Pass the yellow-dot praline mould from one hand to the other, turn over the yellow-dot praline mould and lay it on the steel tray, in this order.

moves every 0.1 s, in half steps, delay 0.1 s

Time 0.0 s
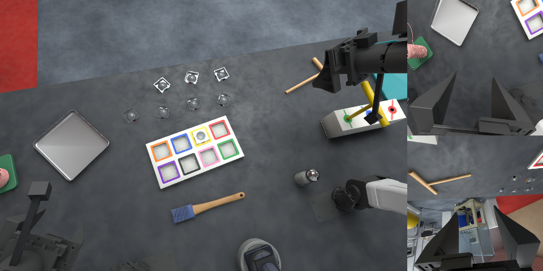C571 R581620332460574554416494446075 L433623251489595529592521466075

hold
R488504496498500498500
R466510491494500498500
R436518481490500494500
R407524472486502492500
R389528466486502490500
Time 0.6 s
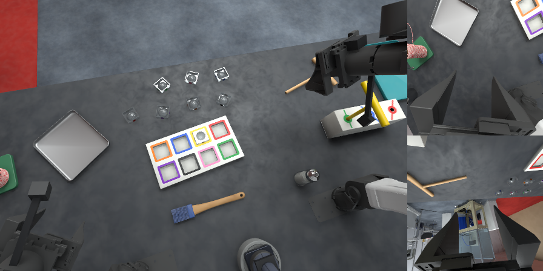C571 R575621330461577551416494446075 L433623251489595529592521466075

R383528464488504490500
R381528464490506490500
R379530464492508492500
R379532464496510492500
R379534460498510492500
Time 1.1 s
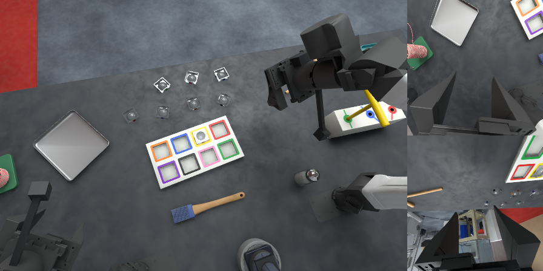C571 R551629321469584544414495450075 L433623251489595529592521466075

R381534460502512494500
R383534460504512496500
R383534458508512498500
R381538456510512500500
R381544454512512502500
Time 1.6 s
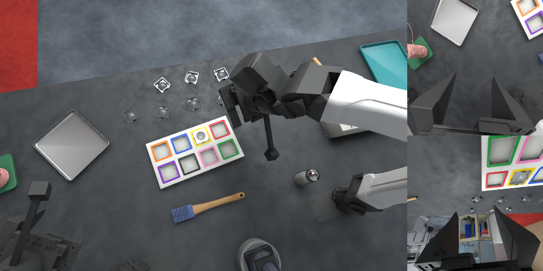C571 R527637312477585548410499457075 L433623251489595529592521466075

R383550454512512504500
R399550462510508504500
R426546473508506504500
R452534485
R472520494
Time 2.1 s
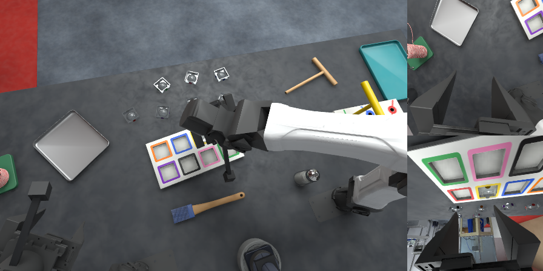C571 R508647303479581554407501464075 L433623251489595529592521467075

hold
hold
R490502504502502502491
R486510502500502504500
R480518500498502506500
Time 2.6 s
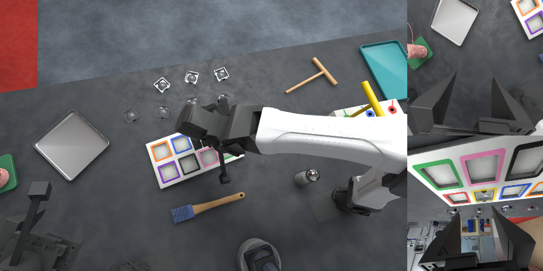C571 R506649303479581555407501464066 L433623251489595529592521466075

R470528497496500510500
R468540493494500510500
R474544492494500508500
R486546494496500504490
R494540494
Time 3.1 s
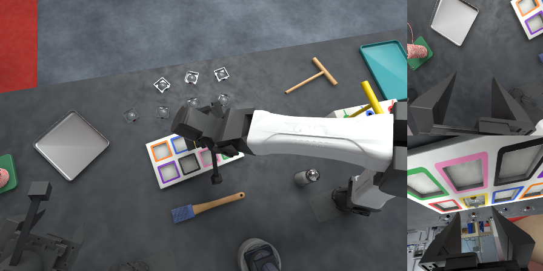C571 R500653303474581553407494464066 L433623251489595529592521466075

R496532494
hold
R500518496
hold
hold
R502516494496500498500
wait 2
R500516494496500498496
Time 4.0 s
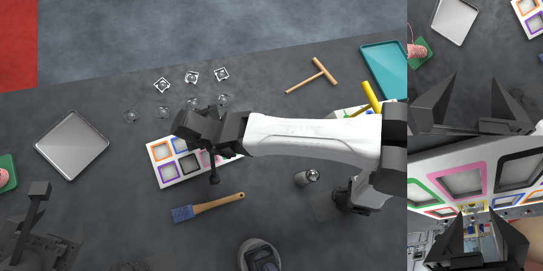C571 R500656303473580553407493464056 L433623251489595529592521466075

hold
R500514492496500498496
R500514494496500498496
R500516494496500498496
R500516492496500498496
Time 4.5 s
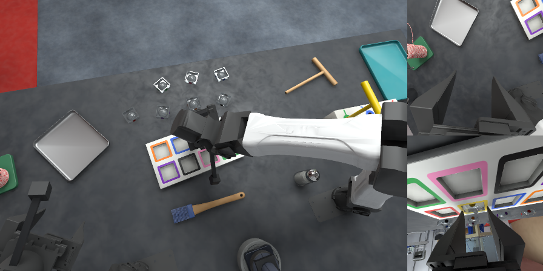C571 R500656303474580553407493464047 L433623251489595529592521466075

R500514494496500500496
R500514494496500500496
R498516492496498500496
R500516494496500498496
hold
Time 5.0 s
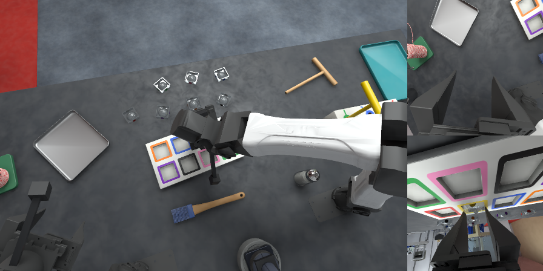C571 R500656303474580553407493464040 L433623251489595529592521466075

R500514494496500498496
hold
R500516494496500498505
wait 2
R500506494498500500500 L504498512504506496495
R498494496 L508496526508512492500
R498476498500500500500 L515492546514520486500
R496454498500500502500 L517486562520526484500
R488434502498500510500 L519480572524528482500
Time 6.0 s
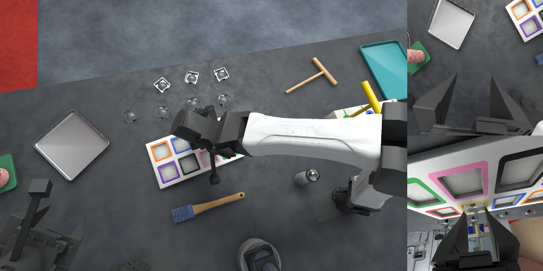C571 R500655303474580553407493464039 L434623254495594533591518462070

R478422506496498520500 L519480576526530482500
R462414513495496534500 L521478576526532480500
R454414521493496544500 L521478576526532480500
R446416529491496550500 L521476574526532480500
R447422531491494552500 L523478572526530480500
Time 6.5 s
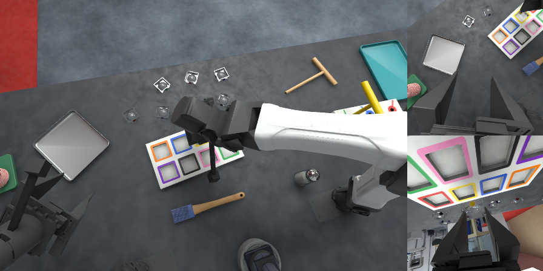C571 R496644304463578550409480464039 L438620268517587547583512446070

R450432527491494550500 L525480572526530480500
R454440525491494548500 L525482574526530480500
R458446525489494548500 L527484578526532480500
R460448525489494548500 L527484578526532480500
R466448525489492548500 L529484575528530480500
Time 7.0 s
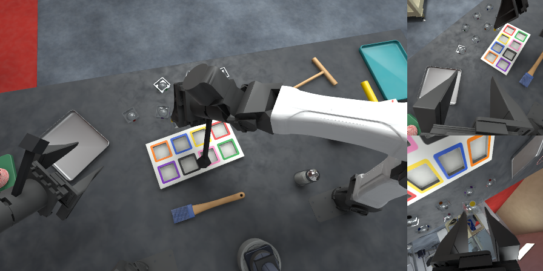C571 R485632310436564542423448463039 L444616283541573554572511431070

R468444525489492550500 L529484573528530478500
R470442525489492550500 L529486571528530478500
R472440524491492550500 L529488571528530478500
R470444525491490548500 L531488571528528480500
R470454525491490546500 L533488571530528479500
